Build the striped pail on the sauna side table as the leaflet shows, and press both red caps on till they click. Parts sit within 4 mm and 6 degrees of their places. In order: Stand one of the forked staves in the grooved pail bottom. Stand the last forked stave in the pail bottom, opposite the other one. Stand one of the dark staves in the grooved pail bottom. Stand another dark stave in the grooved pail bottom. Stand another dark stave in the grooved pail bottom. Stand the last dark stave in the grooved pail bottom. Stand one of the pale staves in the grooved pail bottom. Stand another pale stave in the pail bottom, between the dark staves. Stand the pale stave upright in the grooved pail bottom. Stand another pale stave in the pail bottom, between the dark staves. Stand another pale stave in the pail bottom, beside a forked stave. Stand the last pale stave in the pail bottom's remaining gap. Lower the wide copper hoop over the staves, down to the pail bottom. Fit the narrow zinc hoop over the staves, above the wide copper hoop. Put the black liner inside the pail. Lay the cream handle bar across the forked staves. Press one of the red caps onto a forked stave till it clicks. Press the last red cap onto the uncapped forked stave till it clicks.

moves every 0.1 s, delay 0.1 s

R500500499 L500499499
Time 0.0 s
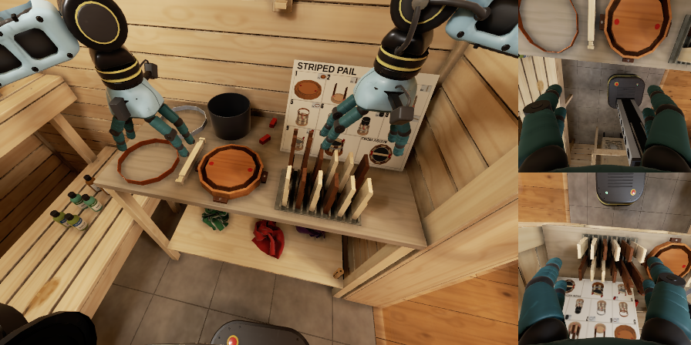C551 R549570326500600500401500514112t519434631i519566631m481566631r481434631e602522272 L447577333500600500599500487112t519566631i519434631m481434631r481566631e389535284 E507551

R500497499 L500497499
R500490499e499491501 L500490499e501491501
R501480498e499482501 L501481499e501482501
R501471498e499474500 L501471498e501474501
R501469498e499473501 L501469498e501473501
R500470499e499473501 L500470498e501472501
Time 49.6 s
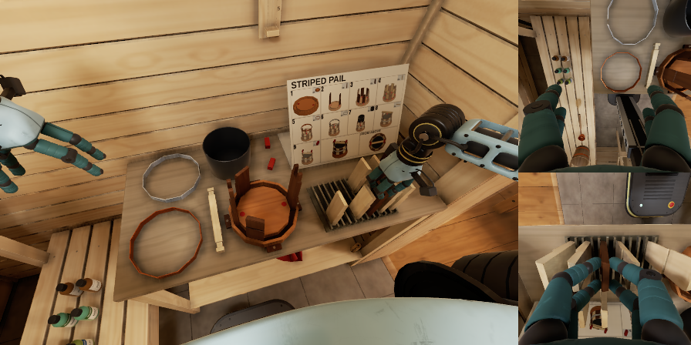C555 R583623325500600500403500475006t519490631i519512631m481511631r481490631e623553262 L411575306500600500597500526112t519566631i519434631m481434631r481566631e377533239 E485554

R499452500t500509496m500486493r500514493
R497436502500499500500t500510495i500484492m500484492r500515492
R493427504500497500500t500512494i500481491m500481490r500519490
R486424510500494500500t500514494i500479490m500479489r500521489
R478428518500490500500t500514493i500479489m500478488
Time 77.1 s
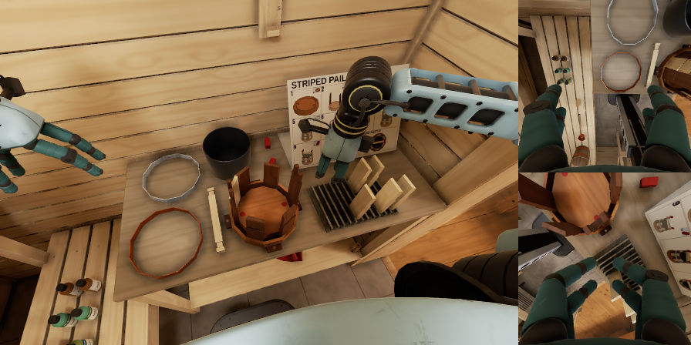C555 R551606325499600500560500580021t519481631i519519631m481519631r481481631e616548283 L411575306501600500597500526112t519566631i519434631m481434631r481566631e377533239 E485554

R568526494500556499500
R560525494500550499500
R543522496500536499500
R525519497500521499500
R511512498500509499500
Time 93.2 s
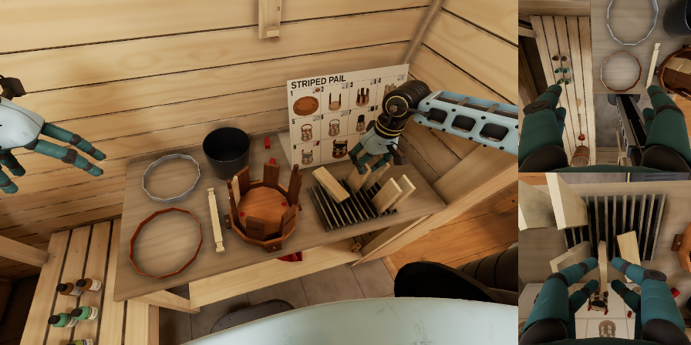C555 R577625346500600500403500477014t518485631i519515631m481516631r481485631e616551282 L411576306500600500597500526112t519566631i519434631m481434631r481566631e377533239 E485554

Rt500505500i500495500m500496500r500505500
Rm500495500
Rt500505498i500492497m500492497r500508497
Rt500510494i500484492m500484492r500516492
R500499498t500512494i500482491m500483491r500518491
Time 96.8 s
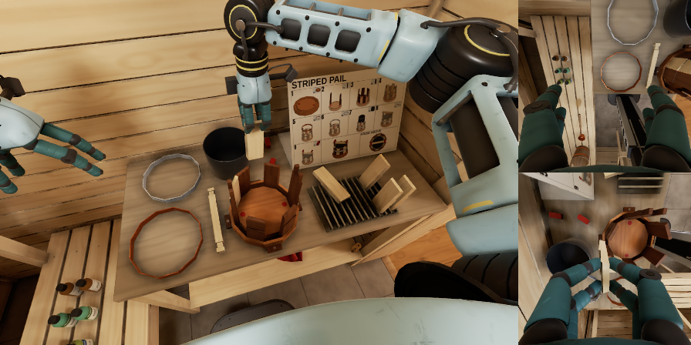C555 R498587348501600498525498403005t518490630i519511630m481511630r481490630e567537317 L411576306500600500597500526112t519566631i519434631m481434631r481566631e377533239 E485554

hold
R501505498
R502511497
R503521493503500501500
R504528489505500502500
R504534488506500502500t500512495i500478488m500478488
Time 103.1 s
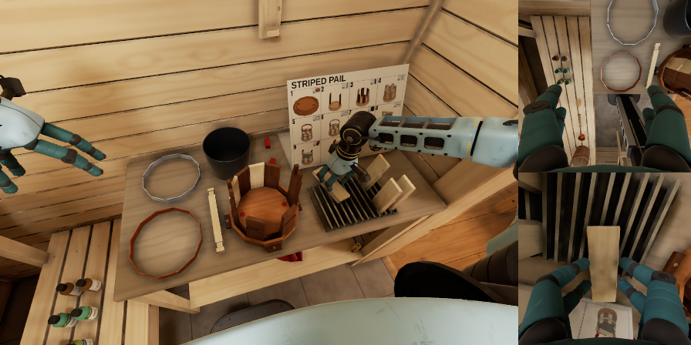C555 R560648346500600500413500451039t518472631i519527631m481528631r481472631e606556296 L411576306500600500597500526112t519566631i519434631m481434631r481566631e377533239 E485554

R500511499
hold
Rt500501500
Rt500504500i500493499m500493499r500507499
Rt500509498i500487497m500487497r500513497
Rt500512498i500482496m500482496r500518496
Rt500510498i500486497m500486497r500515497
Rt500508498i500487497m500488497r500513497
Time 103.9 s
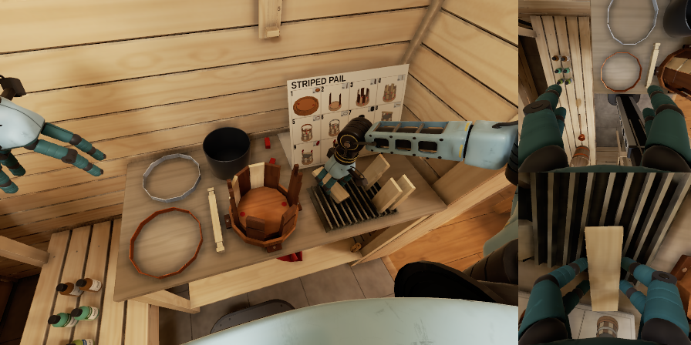C555 R560650346500600500413500451040t518471631i519528631m481528631r481471631e605557297 L411576306500600500597500526112t519566631i519434631m481434631r481566631e377533239 E485554

Rt500507499i500489498m500489498r500511498
Ri500490498m500490498r500510498
Rt500506499
Ri500491498m500491498r500509498
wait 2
R500497499t500506499
R500493499
R500490499m500492498
R500489499i500492498
R500492498
R500495498
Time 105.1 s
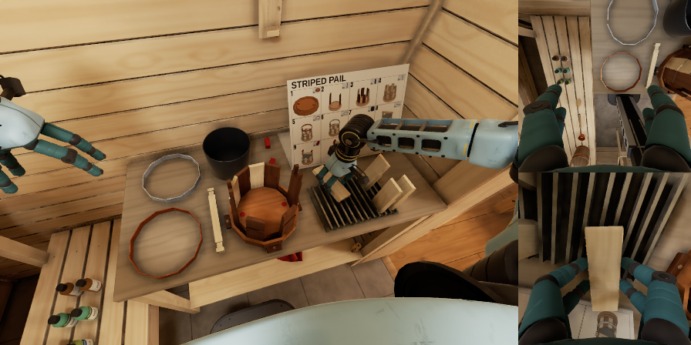C555 R560647346500600500413500451041t518472631i519528631m481528631r481472631e606556296 L411576306500600500597500526112t519566631i519434631m481434631r481566631e377533239 E485554

hold
hold
hold
R500493499
R500485499
R498472500501498501500
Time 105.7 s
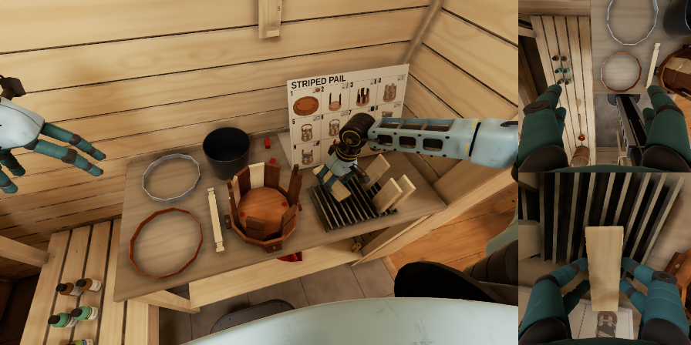C555 R560645346500600500413500451041t518472631i519528631m481528631r481472631e607556295 L411576306500600500597500526112t519566631i519434631m481434631r481566631e377533239 E485554

R496461500503497502500
R491455501505493503500
R487454503508490505500
R482456505510486507500
R478458506512484510500
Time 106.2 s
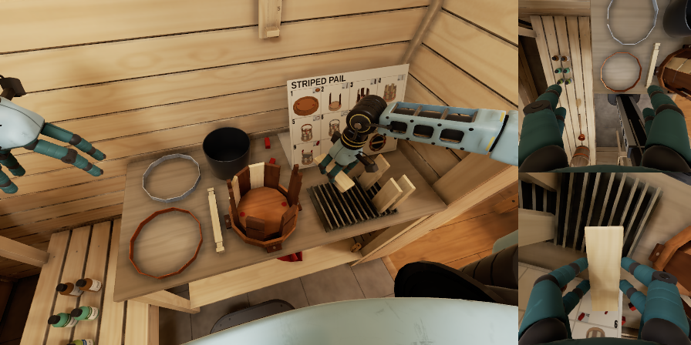C555 R557629347496600507418500443041t518472631i519528631m481528631r481472631e611552290 L411576306500600500597500526112t519566631i519434631m481434631r481566631e377533239 E485554

R473461507514481512500
R470464508515478515500
R469465509515476517500
R468467509514475519500
R468467507513475520500
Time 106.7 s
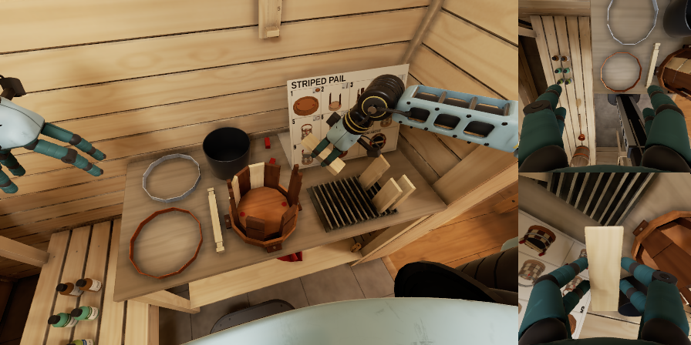C555 R544613351472594522438500421041t518472631i519528631m481528631r481472631e614550286 L411576306500600500597500526112t519566631i519434631m481434631r481566631e377533239 E485554

R468468505512474522500
R469467501510474523500
R470467498509474524500
R472467495507475524500
R472468492505475525500
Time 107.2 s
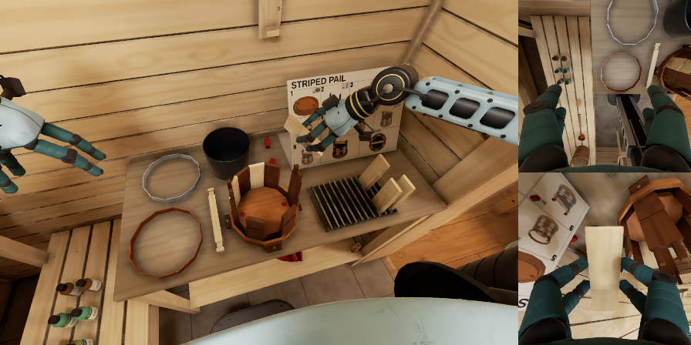C555 R530599352438576518472500404041t518472631i519528631m481528631r481472631e615550285 L411576306500600500597500526112t519566631i519434631m481434631r481566631e377533239 E485554

R473468488503475525500e494501511
R474468484502474526500e492501513
R475467481500474526500
R476468478498474526500
R476468475496475525500
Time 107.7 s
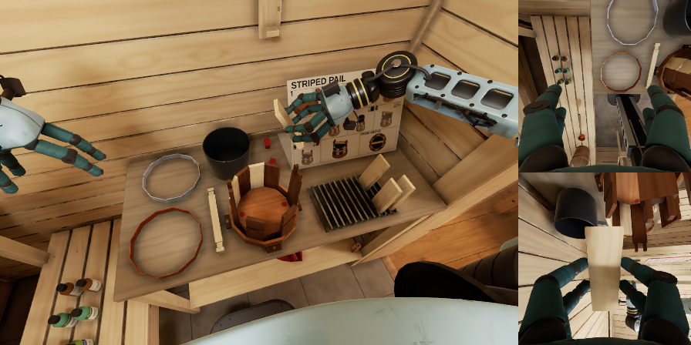C555 R519585346413549492509500400041t518472631i519528631m481528631r481472631e611551290 L411576306500600500597500526112t519566631i519434631m481434631r481566631e377533239 E485554

R476469473494475525500
R476473472492474524500
R476480472490474523500
R478497474490477520500
R482514478491481517500
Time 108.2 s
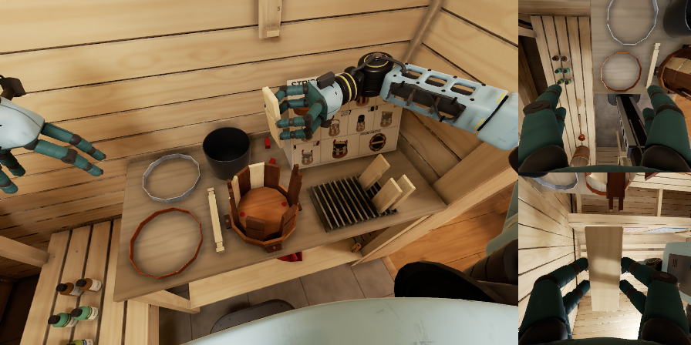C555 R508573335412516456544500410041t518472631i519528631m481528631r481472631e603556299 L411576306500600500597500526112t519566631i519434631m481434631r481566631e377533239 E485554

R488523485494488511500
R494522492
R498514496
hold
hold
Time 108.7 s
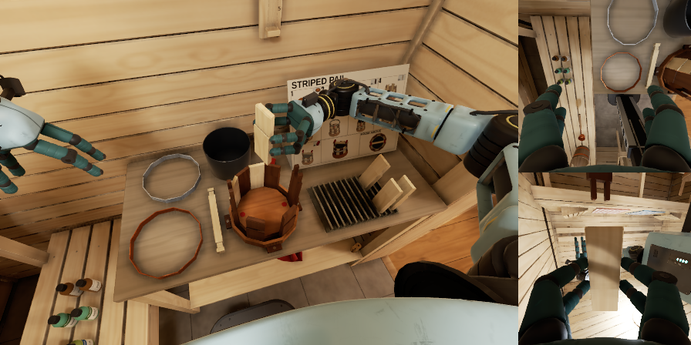C555 R505580330417501444556501417041t518472631i519528631m481528631r481472631e597562303 L411576306500600500597500526112t519566631i519434631m481434631r481566631e377533238 E485554

hold
hold
L505498500500504500500t500488500i500512500m500512500r500488500
R501500499 L511497502500510500500
L523493505500520500500t500489500i500511500m500511500r500489500
L535491508500530500500t500489499i500510499m500510499r500490499
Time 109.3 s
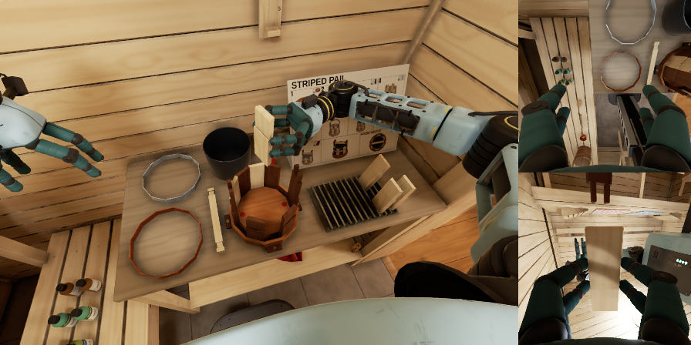C555 R505581330417502444556501417041t518472631i519528631m481528631r481472631e598562303 L413575307500600500598500519096t519555631i519444632m481444632r481556632e378532241 E485554

L547488510500541500500t500489500i500511500m500511500r500489500
L556486513500548500500t500489500i500511500m500511500r500489500
L561484514500553500500t500488500i500512500m500512500r500488500e527485541
L563483514500555499500t500488500i500511500m500511500r500489500e531486542
L563483514500555499500t500488500i500511500m500511500r500489500e535486541
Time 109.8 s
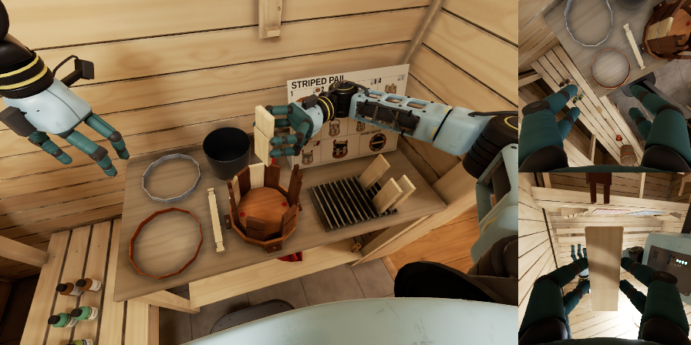C555 R505581330417502444556501417041t518472631i519528631m481528631r481472631e597562303 L434570312499600499590500457064t519539631i519459631m481459631r481541631e387527256 E485554

L563483514500555499500t500488500i500512500m500512500r500488500e538489540
L562484514501555499500t500488500i500512500m500512500r500488500e541491538
L562484514501555499500t500495500i500512500m500512500r500488500e545493536
L562484514501555499500t500495500i500506500m500506500r500494500e548495534
L562483514500555499500t500496500i500506500m500506500r500494500e552497532
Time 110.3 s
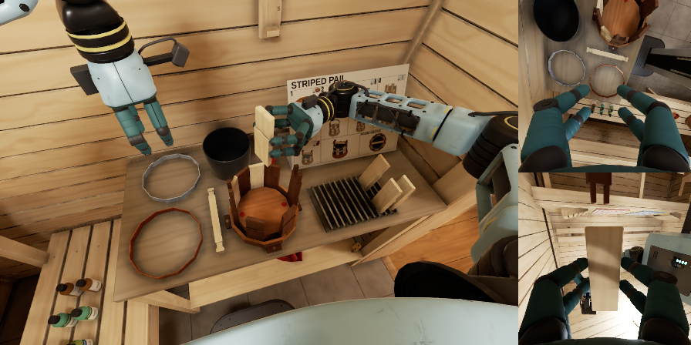C555 R505581330417502444556501417041t518472631i519528631m481528631r481472631e597562303 L461563318499600500531500405032t519523631i519475631m481475631r481525631e405523272 E485554

L562484514500555499500t500496499i500505499m500505499r500495499e555497528
L562485514501555499500t500490497i500515495m500515495r500485495e559497524
L562485514501555499500t500499500i500502500m500502500r500498500e562497519
L561487514501554499500t500502501e565498514
L555490512501550499500
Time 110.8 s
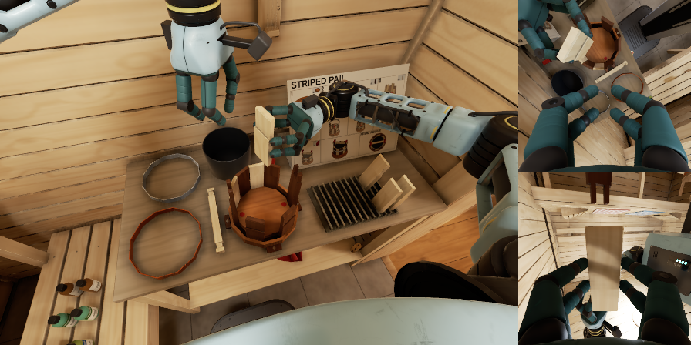C555 R505581330417501444556501417041t518472631i519528631m481528631r481472631e597562302 L487556324500600499453499412016t519516630i519484630m481484630r481516630e430521282 E485554

L547495510501543499500
L531502506502529499500
L516508503502516500500
L505508501
L500504500501502500500
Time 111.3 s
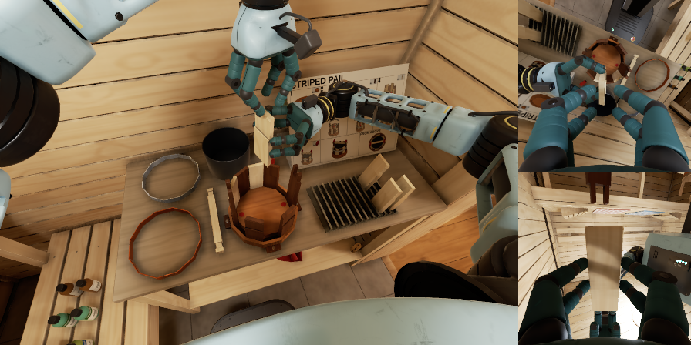C555 R504581330417501444556501417041t518472631i519528631m481528631r481472631e597562303 L503556328500600500417500445023t519520631i519481631m481481631r481519631e444523283 E485554

L499501499
hold
hold
hold
L498499498
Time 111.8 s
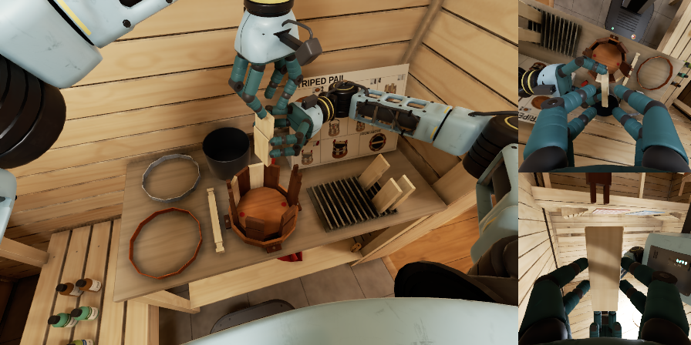C555 R504581330417501444556501417041t518472631i519528631m481528631r481472631e597562303 L503557328500600500416500445023t519520631i519481631m481481631r481519631e444523283 E485554

L497499497
hold
L498499497
hold
hold
L499507498
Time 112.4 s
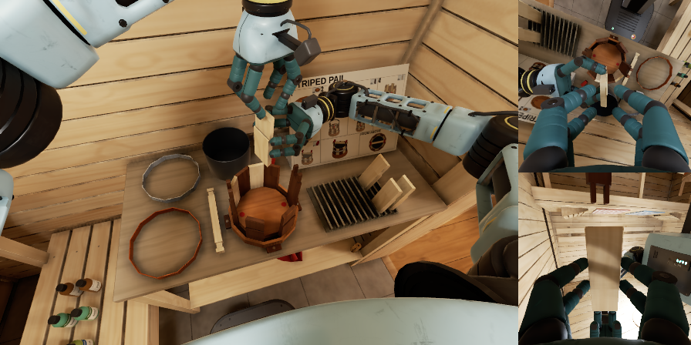C555 R504581330417502444556501417041t518472631i519528631m481528631r481472631e597562303 L503557328500600500416500445023t519520631i519481631m481481631r481519631e444523283 E485554

L499514497500499499500
L498520497
L498520497501498499500
L498514498
L499507498
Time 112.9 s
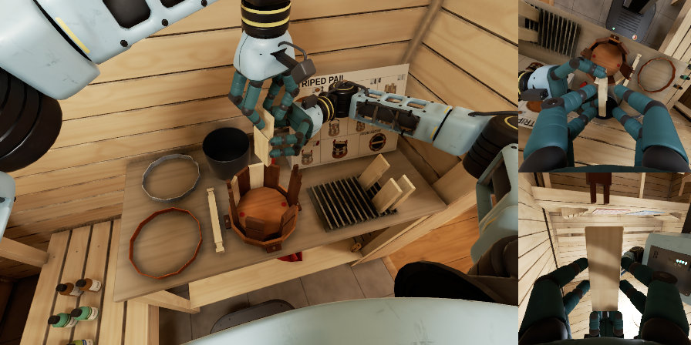C555 R504581330417502444556501417041t518472631i519528631m481528631r481472631e597562302 L502564328501600501417501444023t519520631i519481631m481481631r481519631e441526284 E485554

L499501498500500500500
hold
hold
Lt500495500i500505500m500505500r500495500
hold
Lt500495500i500505500m500505500r500495500
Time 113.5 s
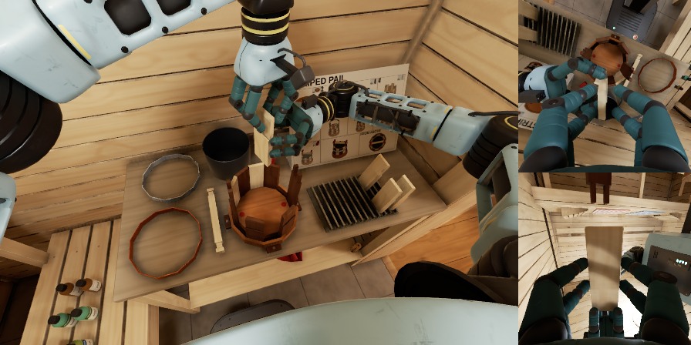C555 R504581330417502444556501417041t518472631i519528631m481528631r481472631e597562303 L502564328501600501417501444017t519516631i519483631m481484631r481516631e440526285 E485554

Lt500495500i500506500m500505500r500495500
Lt500495500i500506500m500506500r500495500
Lt500498499i500503499m500503499r500497499
Ri500491499m500492499r500508499 Lt500495497i500509496m500509496r500491496
Lt500490495i500517492m500516492r500484492
Lt500487494i500521489m500521489r500480489
Li500521489m500521489r500480489
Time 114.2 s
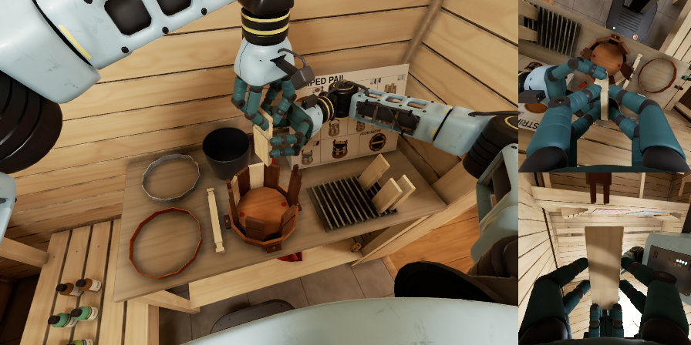C555 R504581330417502444556501417041t518472631i519528631m481528631r481472631e597562303 L502564328501600501417501444005t519510630i519489630m481489630r481510630e440526285 E485554

Lt500488494
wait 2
Rt500503499i500495499m500496499r500504499
R499501499t500499500i500500499m500501500r500501500
R499500499t500498500i500502500m500502500r500498500
R500499499t500496500i500504500m500504500r500496500
R504498501t500490500i500511500m500510500r500489500
R510498505t500487500i500513500m500513500r500486500
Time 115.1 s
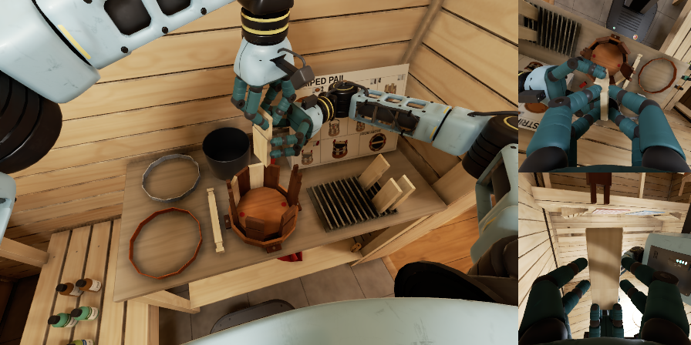C555 R505581330417502444556501417050t518467631i519533631m481533631r481468631e597562303 L502564328501600501417501444005t519510629i519489630m481489630r481510630e440526284 E485554

R517499510t500490500r500489500
R523499514500500499500
R529500516504501494500
R534502515508503488500
R540504511515506477500e521476486
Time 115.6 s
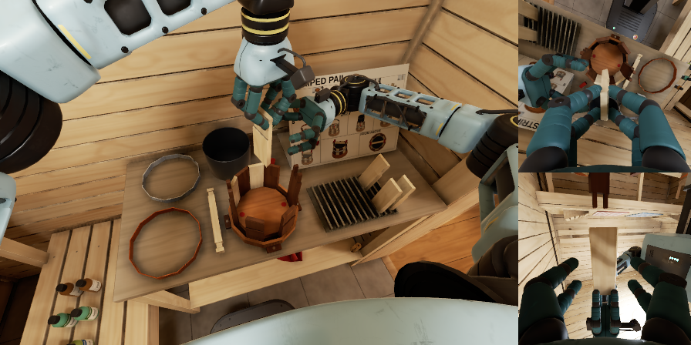C555 R515581336417508445555500417070t518457631i519543631m481543631r481457631e599560301 L502564328501600501417501444005t519510629i519489630m481489630r481510630e440526284 E485554

R544506507520508468500
R548508505524510460500
R550510505525511455500
R551511505524511452500
R551511505523511450500
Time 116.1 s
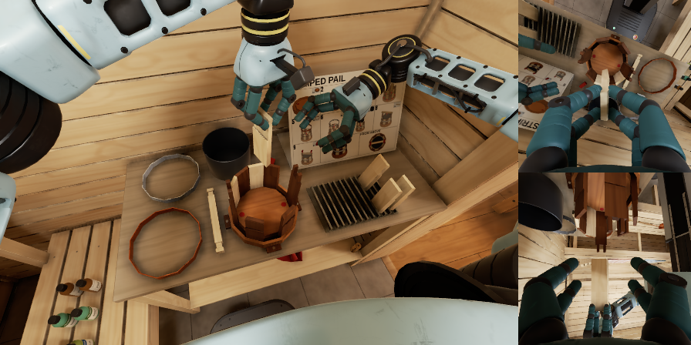C555 R536587339432566468543500410070t518457631i519543631m481543631r481457631e610549290 L502564328501600501417501444005t519510629i519489630m481489630r481510630e440526285 E485554

R548511505520511451500
R545511506518510454500
R541511505515509457500
R536511504513508462500
R525511502509506472500
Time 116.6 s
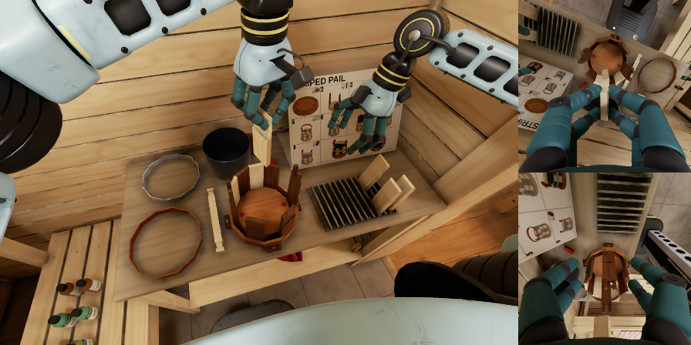C555 R556593343485599495528500404070t518457631i519543631m481543631r481457631e613546286 L502564328501600501417501444005t519510629i519489630m481489630r481510630e440526285 E485554

R514511501505503483500
R505509499502501492500
hold
hold
hold
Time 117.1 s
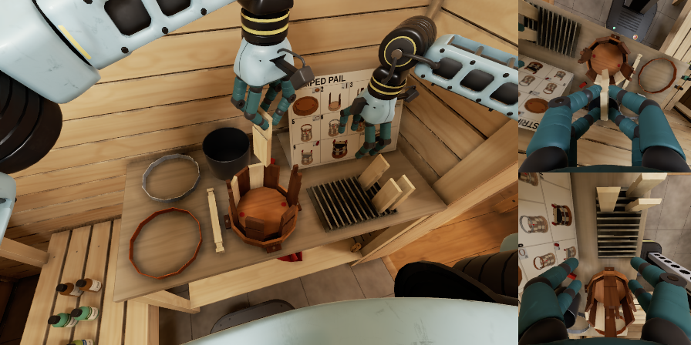C555 R560596343500600500526500403070t518457631i519543631m481543631r481457631e613547287 L502564328501600501417501444005t519510629i519489630m481489630r481510630e440526285 E485554

hold
hold
hold
R498499498
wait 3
L495499493500499500500
L490499486500497500500
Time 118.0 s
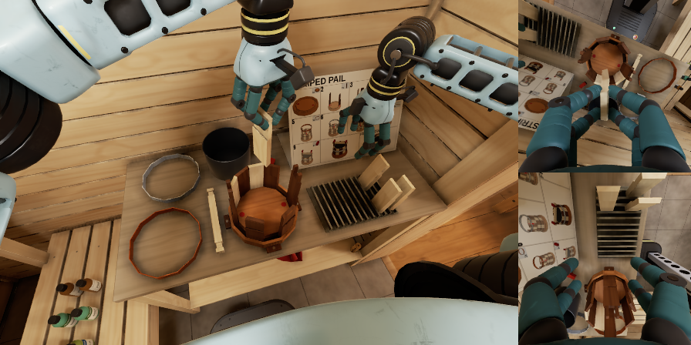C555 R560596343500600500526500403070t518457631i519543631m481543631r481457631e612547287 L502564327501600501418501443005t519510629i519489630m481489630r481510630e440526285 E485554

L480498473500494500500e470496496
L471498462499492500500t500489495i500521488m500521488e459495493
L465500453499490500500
L464506451499489500500
L469520458499491501500
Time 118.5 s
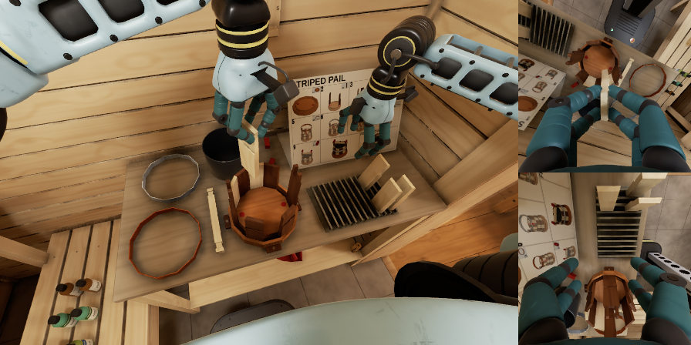C555 R560596343500600500526500403070t518457631i519543631m481543631r481457631e612547287 L493564315501600501423502436005t519511630i519490630m481490630r481510630e422525281 E485554

L477536469498493501500
L487549482
L494553491e489522502
L497544496
L498531497
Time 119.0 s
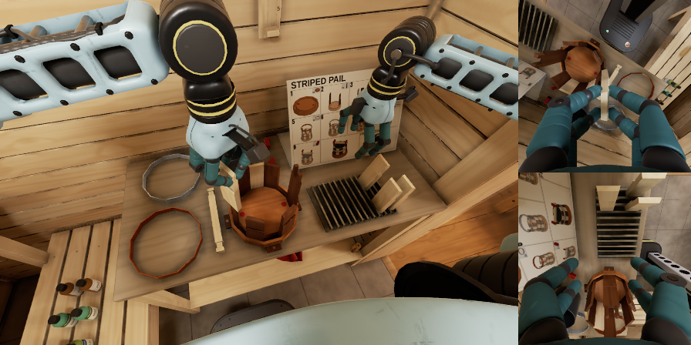C555 R560596343500600500526500403070t518457631i519543631m481543631r481457631e613547287 L486581305500600500429500430005t519511630i519490630m481490630r481510630e413533281 E485554

L499517497
hold
hold
hold
L499499499
